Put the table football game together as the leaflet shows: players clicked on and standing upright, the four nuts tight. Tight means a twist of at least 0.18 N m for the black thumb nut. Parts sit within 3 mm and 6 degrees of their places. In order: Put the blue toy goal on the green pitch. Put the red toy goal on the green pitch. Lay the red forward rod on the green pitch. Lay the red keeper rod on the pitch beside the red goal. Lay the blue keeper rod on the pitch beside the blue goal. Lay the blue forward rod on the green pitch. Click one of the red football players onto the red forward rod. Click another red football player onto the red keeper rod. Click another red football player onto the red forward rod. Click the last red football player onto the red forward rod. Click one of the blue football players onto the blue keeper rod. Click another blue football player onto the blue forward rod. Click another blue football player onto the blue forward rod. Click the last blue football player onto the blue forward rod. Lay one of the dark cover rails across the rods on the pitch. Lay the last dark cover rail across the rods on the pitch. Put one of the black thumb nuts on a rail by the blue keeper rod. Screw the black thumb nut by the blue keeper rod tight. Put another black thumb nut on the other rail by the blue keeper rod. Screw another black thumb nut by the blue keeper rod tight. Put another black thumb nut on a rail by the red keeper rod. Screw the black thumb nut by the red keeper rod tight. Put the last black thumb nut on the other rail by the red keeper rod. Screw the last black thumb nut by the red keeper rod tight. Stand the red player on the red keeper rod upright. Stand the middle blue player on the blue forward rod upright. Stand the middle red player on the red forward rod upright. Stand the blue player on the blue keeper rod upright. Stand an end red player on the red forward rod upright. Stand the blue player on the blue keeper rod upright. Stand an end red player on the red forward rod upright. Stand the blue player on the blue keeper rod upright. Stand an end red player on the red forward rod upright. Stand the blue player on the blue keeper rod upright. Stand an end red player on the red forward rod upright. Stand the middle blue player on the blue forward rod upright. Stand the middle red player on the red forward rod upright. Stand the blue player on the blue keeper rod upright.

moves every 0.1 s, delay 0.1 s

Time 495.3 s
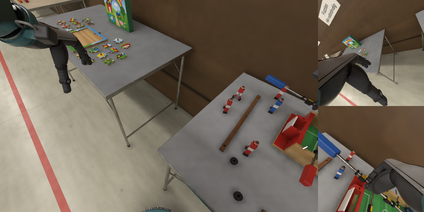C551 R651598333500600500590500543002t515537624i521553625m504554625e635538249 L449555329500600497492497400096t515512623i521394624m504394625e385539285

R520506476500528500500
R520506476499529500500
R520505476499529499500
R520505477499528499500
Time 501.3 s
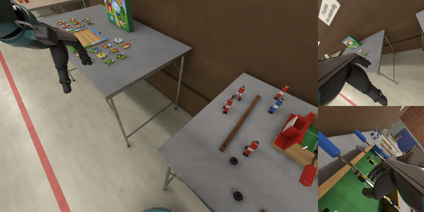C551 R677615304499600498569499428033t515523624i521571625m504571625e630547259 L449555329500600497492497400096t515512623i521394624m504394625e385539285

R482477519500488500500e504486496
R471484529500481500500
R467491534500478500500
R465496536500477500500
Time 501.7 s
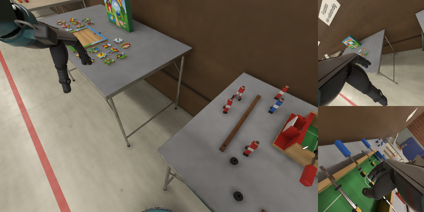C551 R665608316500600498587499450033t515523624i521571625m504571625e631543259 L449555329500600497492497400096t515512623i521394624m504394625e385539285

R465498537500476500500
R464499538501476500500
R465499537501477501500
R465499537500477501500
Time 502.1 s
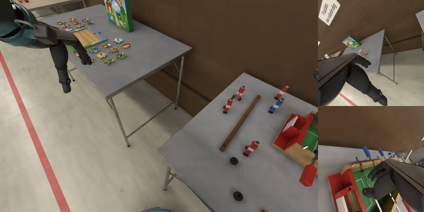C551 R651607330500600498598500478033t515523624i521571625m504571625e628543264 L449555329500600497492497400096t515512623i521394624m504394625e385539285

R465499537500476500500
R464499537501476500500e490498516
R465499536501477500500
R465499536501477500500
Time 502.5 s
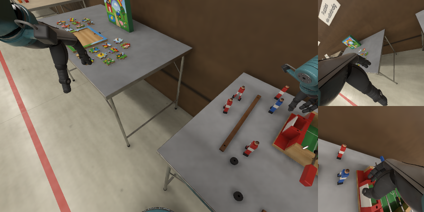C551 R634607347501600499598499517033t515523624i521571625m504571625e623543272 L449555329500600497492497400096t515512623i521394624m504394625e385539285

R465499536501476501500
R465499536501476501500
R465499537501477500500
R465499537500477500500
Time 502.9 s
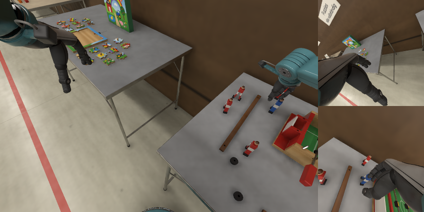C551 R619606363501600499587500550033t515523624i521571625m504571625e617544279 L449555329500600497492497400096t515512623i521394624m504394625e385539285

R466499536500477500500e480499519
R468499533501478500500e481498517
R472499529501481501500
R478499523501485501500
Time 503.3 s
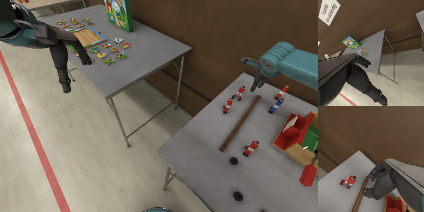C551 R608606375500600499570500572033t515523624i521571625m504571625e608544287 L449555329500600497492497400096t515512623i521394624m504394625e385539285

R483500517501489500500
R490500511501493500500
R496499505
hold
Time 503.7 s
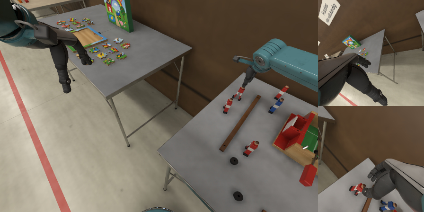C551 R603606380500600500561500579033t515523624i521571625m504571625e604545290 L449555329500600497492497400096t515512623i521394624m504394625e385539285

R500500500
hold
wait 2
R500513499
R499525499499500500500
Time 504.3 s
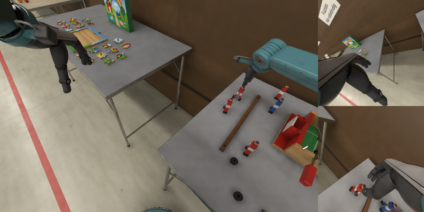C551 R603606380500600500561500579033t515523624i521571625m504571625e604546290 L449555329500600497492497400096t515512623i521394624m504394625e385539285

R499528499
R500522500
R500513500
R500505500
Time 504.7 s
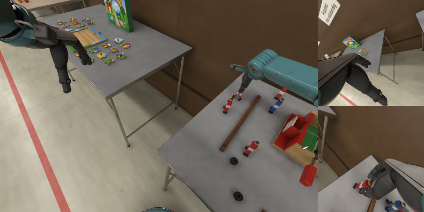C551 R603617380500600499561501579033t515523624i521571625m504571625e601550290 L449555329500600497492497400096t515512623i521394624m504394625e385539285

hold
hold
hold
Rt500502500i500497500m500497500
Rt500504500i500495500m500495500
